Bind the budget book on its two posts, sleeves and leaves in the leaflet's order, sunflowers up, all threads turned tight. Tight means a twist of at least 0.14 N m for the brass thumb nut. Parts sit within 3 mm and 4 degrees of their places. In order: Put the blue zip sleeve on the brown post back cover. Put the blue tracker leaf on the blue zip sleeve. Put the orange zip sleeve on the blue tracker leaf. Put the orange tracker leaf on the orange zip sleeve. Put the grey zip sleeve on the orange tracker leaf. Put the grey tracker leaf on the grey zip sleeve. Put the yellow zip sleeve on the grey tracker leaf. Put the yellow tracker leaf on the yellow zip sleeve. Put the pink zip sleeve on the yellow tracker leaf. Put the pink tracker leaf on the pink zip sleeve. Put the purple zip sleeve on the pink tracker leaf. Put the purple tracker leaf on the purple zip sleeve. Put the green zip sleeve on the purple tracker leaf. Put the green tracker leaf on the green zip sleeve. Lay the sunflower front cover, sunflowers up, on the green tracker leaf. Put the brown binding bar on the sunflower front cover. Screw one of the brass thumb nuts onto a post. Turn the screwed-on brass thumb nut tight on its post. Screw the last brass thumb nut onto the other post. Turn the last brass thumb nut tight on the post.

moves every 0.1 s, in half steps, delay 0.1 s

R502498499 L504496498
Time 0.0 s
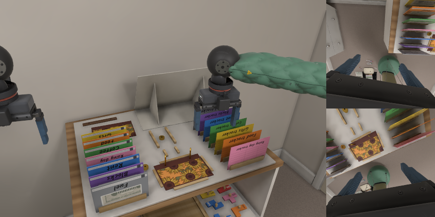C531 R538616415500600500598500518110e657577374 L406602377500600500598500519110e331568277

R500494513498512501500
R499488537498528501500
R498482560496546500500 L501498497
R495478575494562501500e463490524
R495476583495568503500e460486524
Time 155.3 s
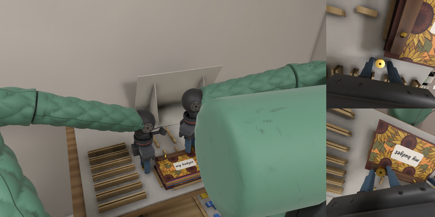C531 R524662442500600500448500414033e647579440 L479675429500600500537500407038e384565364

hold
R501496497500500500500
hold
R499498498500508500483
R499498498500546500500
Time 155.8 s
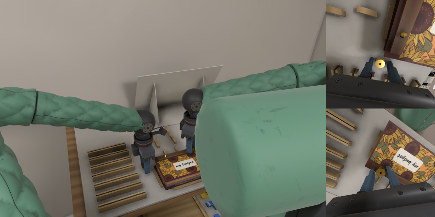C531 R524662442500600500456500410033e647579440 L479675429500600500537500407038e384565364

R499496498502586499500e487500505
R499496498502606499500e488492504
R499496498500608500500
R499496498500610500500e490494503
R499496498500610500500
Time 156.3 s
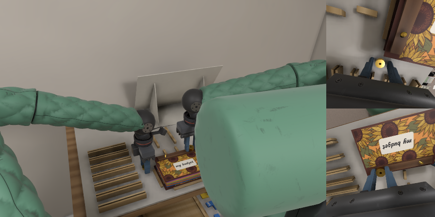C531 R524662442500600500404500474024e647578440 L479675429500600500537500407038e384565365

R499496498500608500500e488490502
R499496498500608500500
R499496498500608500500e490494503
R499496498500608500500
R499496498500608500500e486492503
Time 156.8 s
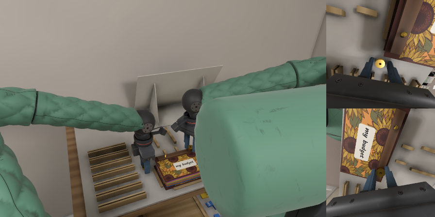C531 R524662442499600500421500562024e646575439 L479675429500600500537500407038e384565365

R501496497500608500500
R501496497500610500500e488490502
R501496497499606498500
R501496497499588498500
R501496497500570500500e488494502
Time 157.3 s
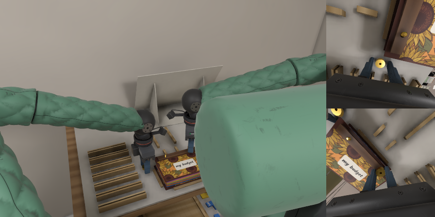C531 R524662442500600500520500598024e645572439 L479675429500600500537500407038e384565365

R501496497500564500500
R501496497500562500500
R501496497500562500500e490496503
R500496496499560498500
R500496496499562498500
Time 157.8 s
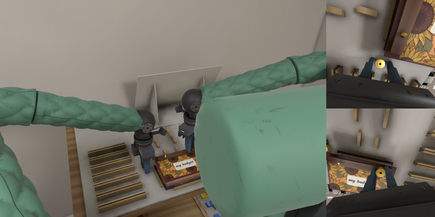C531 R524662442500600500568500573024e645569438 L479675429500600500537500407038e384565365

R500496496500560500500e488496504
R499496498500500500500
hold
hold
hold
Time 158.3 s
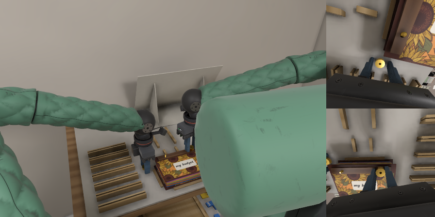C531 R524662442500600500584500555024e644569438 L479675429500600500537500407038e384565365

hold
R499496498500502500500
R499496498500526500500
R501496497502550499500
R500496496502562499500e490496503
R500496496500564500500
R499496498500564500500e490496503
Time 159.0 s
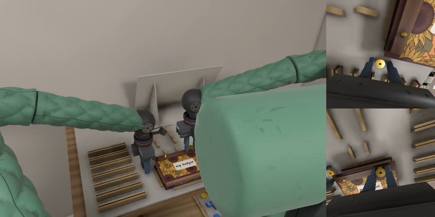C531 R524662442500600500596500527025e644568438 L479675429500600500537500407038e384565365

R499496498500562500500
R499498498500538500500
hold
hold
hold
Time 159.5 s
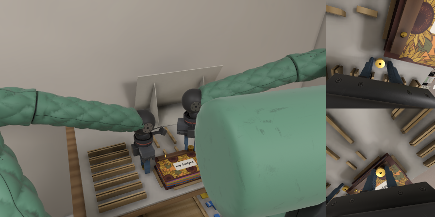C531 R524662442500600499599500487024e644567438 L479675429500600500537500407038e384565365

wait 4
R498500496502500499526 L499498498500500500480
hold
R498500496500500500500
hold
hold
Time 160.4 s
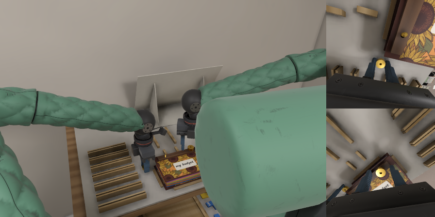C531 R524662442500600500599500487050e643567438 L479675429500600500537500407025e384565365

L500496496500500500492
R501484497 L500488496
R504464498e500488496 L499474498
R518454499 L499458498500488500500
R542454502 L499442498500464500500
R562462505 L499432498500440500500e506462485
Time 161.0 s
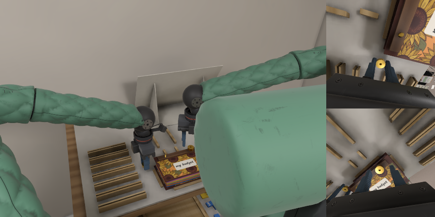C531 R526656442500600500599500487050e646564436 L479670429500600500540500408025e384563363

R573470508 L501426497500420500500e512450484
R575476507 L501428497500412500500e514448483
R573478508 L497430499500408500500e516450482
R569480506 L497430499500406500500e518450483
R565480506 L502430499500408500500e524446485
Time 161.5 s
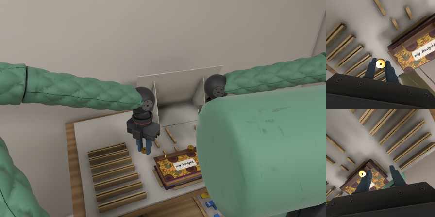C531 R543649444499600500599501487050e667568424 L479653428500600500588500452025e387548356

R555480505 L513430500500408500500e535442490
R540486503 L527432504500406500500e548440497
R523490501 L542448507500408500500e562444510
R509494500 L558472510500406500500e578448526
L561500508500408500500e585456536
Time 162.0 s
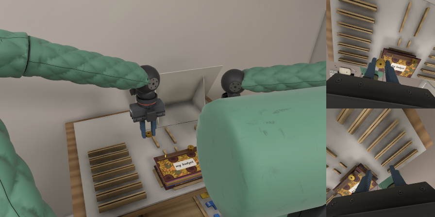C531 R558645446500600500599500487050e679572416 L485634430500600500589500546025e398530352

L554524507500408500500e584466538
L539540504502408499500e578476535
L523548501502408499500e573478531
L511550499502416499500e566484530
L503546496500430500500e555492527
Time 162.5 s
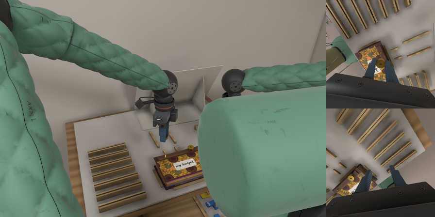C531 R558645447500600500599500487050e679572416 L498642432500600499520501598025e420518359

L498538496500454500500e539504526
L499526498502480499500e520512524
L499514498e509516520
Le502516517
L498498496
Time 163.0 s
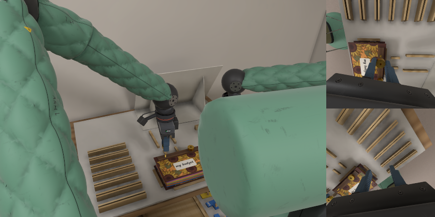C531 R558645447500600500599500487050e679572416 L499651432501600500483500599025e429516362

hold
hold
hold
L502518499
L502536499
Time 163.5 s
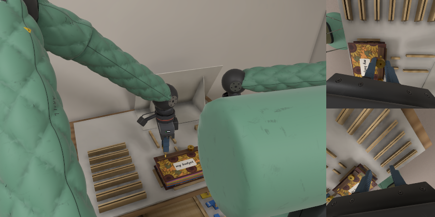C531 R558645446500600500599500487050e679572416 L499652432501600500484500599025e428516363

L499536498
L497522499
L498514496
L500510496
L501504497
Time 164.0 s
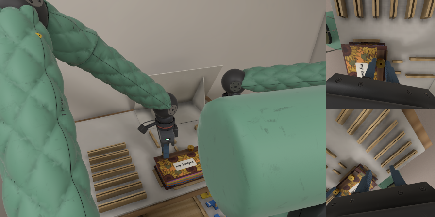C531 R558645446500600500599500487050e679572416 L499660432501600500484500599025e430520367

hold
L499498498
hold
L499498498500508500500
L499498498500546500500e477532517
L499498498500584500500
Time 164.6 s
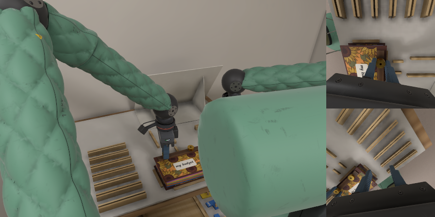C531 R558645446500600500599500487050e679572416 L499661432500600500486500599025e430520368

L499498498500602500500e439564522
L499498498500608500500
L501498497500608500500e447566520
L501498497500608500500e453562519
L501498497500608500500e458562518
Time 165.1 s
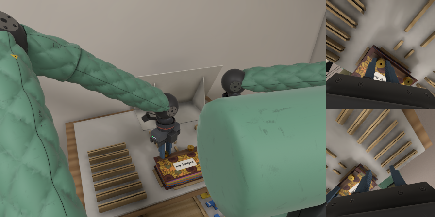C531 R558645447500600500599500487050e679572416 L499661432500600500570500571025e415533370

L501498497499608498500e461562516
L501498497499606498500
L501498497500608500500e467558515
L501498497500606500500e476550515
L501498497500608500500e478550514
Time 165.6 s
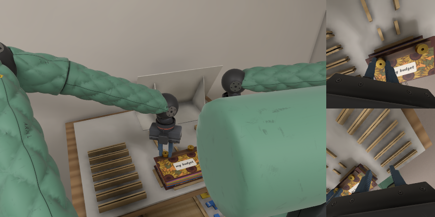C531 R558645446500600500599500487050e679572416 L499661432500600500595500467025e405546372

L501498497500606500500e480550513
L501498497500608500500e482548512
L501498497500606500500e483546511
L501498497500608500500e486546512
L501498497500606500500e488542511
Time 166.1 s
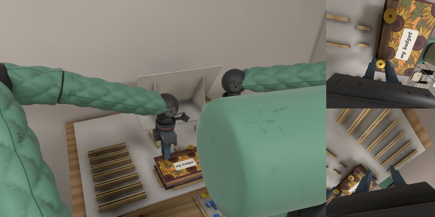C531 R558645446500600500599500487050e679572416 L499661432499600500521500402025e399556373

L501498497499604498500e487540509
L501498497499606498500
L501498497500608500500e489540508
L500498496500604500500e492530507
L501498497500608500500
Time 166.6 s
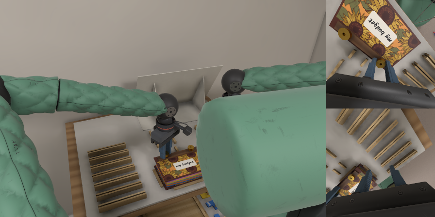C531 R558645446500600500599500487050e680572416 L499661432500600500429500430025e394565374

L501498497500608500500e493536508
L499498498500610500500
L498498496500606500500e495532507
L498498496499606498500e497528506
L499498498500608500500
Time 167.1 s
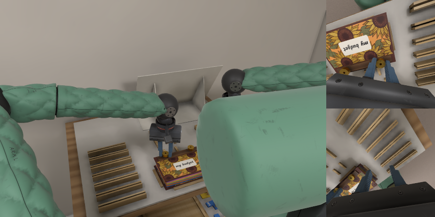C531 R558645447500600500599500487050e680572416 L499661432500600500403500524025e392572374

L499498498500600500500e498530508
L501498497500560500500
L501498497500522500500
hold
hold
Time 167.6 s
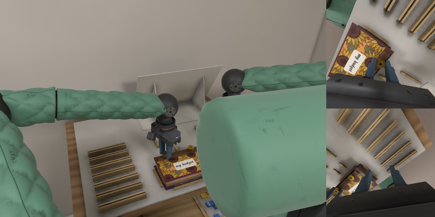C531 R558645446500600500599500487050e679572416 L499661432500600500432500574025e391576375

L498498496500454500510e504496503
L498498496500410500508
L499498498500394500500e509488504
L499498498500394500500
L498496496500394500500e511484503
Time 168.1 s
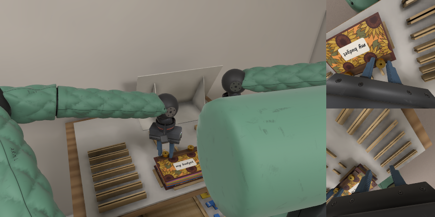C531 R558645446500600500599500487050e680572416 L499661432500600500402500518033e392573374

L499496498502396499500
L499496498500394500500e514480504
L500498496500396500500
L501496497500394500500e516480505
L499498498500394500500
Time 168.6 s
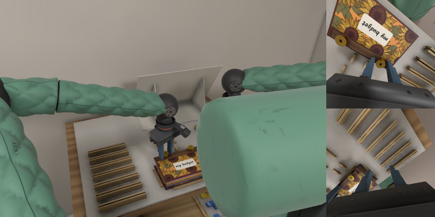C531 R558645446500600500599500487050e679572416 L499661432500600500432500427033e394566374

L499496498500396500500e516480505
L498496496500394500500
L499496498500394500500e518476504
L499496498500394500500
L499496498500392500500e522474504
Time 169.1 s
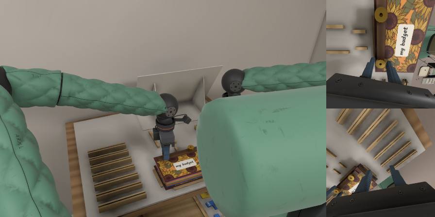C531 R558645446500600500599500487050e679572416 L499661432500600500525500403033e397558373

L498496496500392500500
L500496496500396500500e525472505
L499496498500396500500
L499496498500394500500e530468504
L498498496500394500500
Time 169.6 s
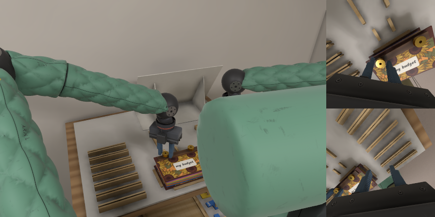C531 R558645446500600500599500487050e679572416 L499661432500600500595500470033e403549372

L501496497500392500500e535466502
L501498497500392500500
L499496498500394500500e540464503
R499496498 L496496497500396500500
L499496498501394502500e551458502
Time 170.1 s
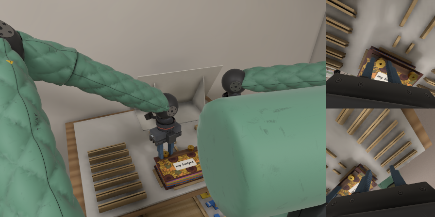C531 R558645447500600500599500487050e679572416 L499661432500600499576500565033e412537371

L499498498500394500500
L501496497502394499500e556460499
L498498496502400499500
L499496498500438500500
L499496498500480500500
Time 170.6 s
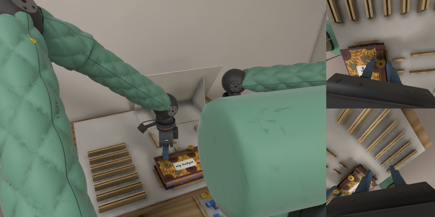C531 R559645447500600500599500487050e679572416 L499661432500600500492500600033e426523368

hold
L498498496
L500498496500508500485
L501498497500546500500e479532516
L499498498500586500500
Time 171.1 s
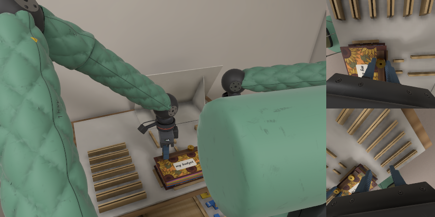C531 R558645447500600500599500487050e679572416 L499661432500600500495500600025e427522368

L499498498500604500500e443562522
L498498496500608500500
L500498496500608500500e451564519
L500498496499608498500e457562517
L501498497499606498500
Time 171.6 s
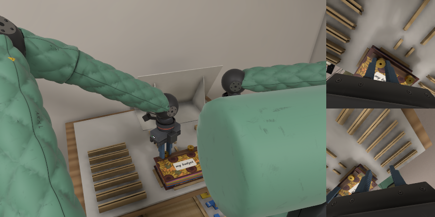C531 R558645447500600500599500487050e679572416 L499661432500600500580500560025e414535370

L501498497500608500500e463560516
L500498496500608500500e469554514
L500498496500608500500e471554513
L500498496499606498500e475552513
L501498497499608498500
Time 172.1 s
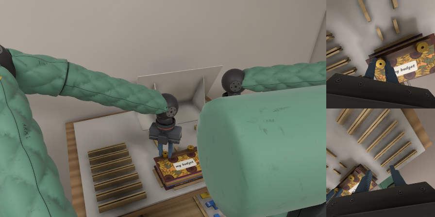C531 R558645447500600500599500487050e679572416 L499661432500600500593500464025e404547372

L499498498500608500500e482548512
L499498498500606500500
L499498498500606500500e486544512
L499498498500608500500
L499498498500610500500e487540509
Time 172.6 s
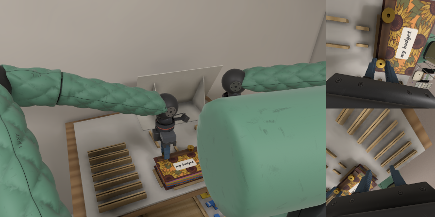C531 R558645447500600500599500487050e680572416 L499661432500600500517500401025e398558373

L498498496500606500500
L498498496500606500500e491536509
L499498498500606500500
L499498498500608500500e493534508
L499498498500610500500
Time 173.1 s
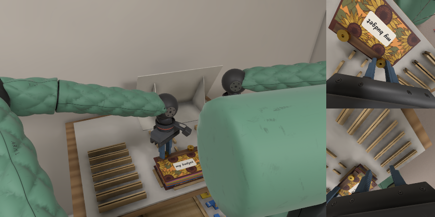C531 R558645447500600500599500487050e679572416 L499661432500600500426500433025e394566374

L501498497500610500500e496532509
L501498497500608500500
L501498497500606500500e498528508
L501498497500606500500
L501498497500606500500e500528509
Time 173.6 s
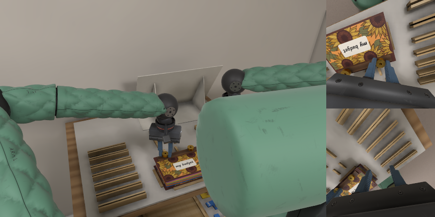C531 R558645447500600500599500487050e679572416 L499661432500600500402500519025e391573374

L501498497500600500500
L501498497500562500500
L501498497499522498500
hold
L501498497500500500500
